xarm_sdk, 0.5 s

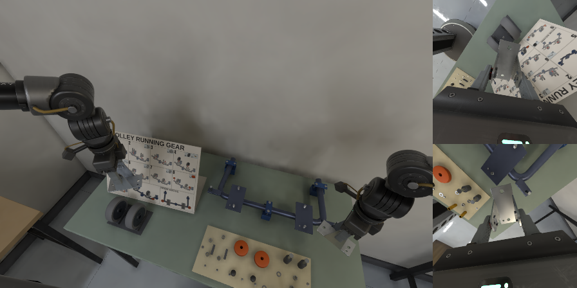R 413 -345 186, 0 0 -100, 77 -64 0, 56. L 450 381 284, -1 1 -100, 94 35 0, 56. Base. Camera 130 13 815, 68 10 -73, 15 -99 0
right.set_servo_cartesian([413.2, -345.3, 186.4, -179.8, 0.2, 50.5])
right.set_gripper_position(432)
left.set_servo_cartesian([450.5, 380.8, 284.0, -179.9, -0.6, 110.6])
left.set_gripper_position(432)
base.move(0.0, 0.0, 0.0)

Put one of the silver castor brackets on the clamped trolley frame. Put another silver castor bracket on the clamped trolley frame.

right.set_servo_cartesian([480.7, -328.4, 192.4, -180.0, 0.1, -0.8])
right.set_gripper_position(355)
left.set_servo_cartesian([487.4, 251.2, 314.7, -180.2, -0.4, 77.1])
left.set_gripper_position(354)
